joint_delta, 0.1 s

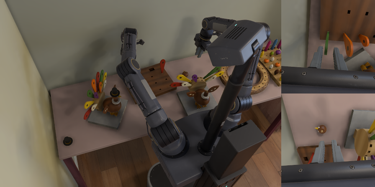R joints -1 24 -7 92 -10 64 -90, 481 -257 212, 1 14 -99, -100 1 -1, 16. L joints -2 63 26 46 -50 85 115, 644 147 155, -1 14 -99, -100 1 1, 24. Torso joints 526. Base. Camera -413 538 1318, 55 -25 -79, -42 -91 0

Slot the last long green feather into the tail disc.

L510503493529496465513500 B500500500
